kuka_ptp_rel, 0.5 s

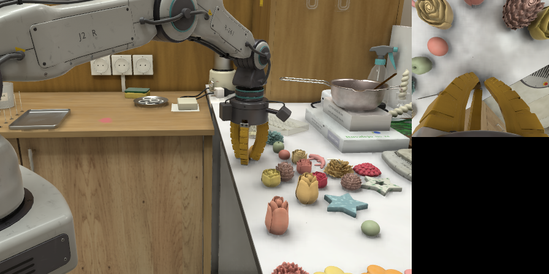R joints 0 73 44 63 -115, 644 -1 5, 0 0 -100, -91 -42 0, 14. Torso joints 431. Camera -61 -494 360, 71 62 -33, 66 -75 1

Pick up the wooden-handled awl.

PTP_REL {A1 -0.10, A2 -8.17, A3 14.44, A4 -11.31, A5 1.35}
GRIP(11.7)
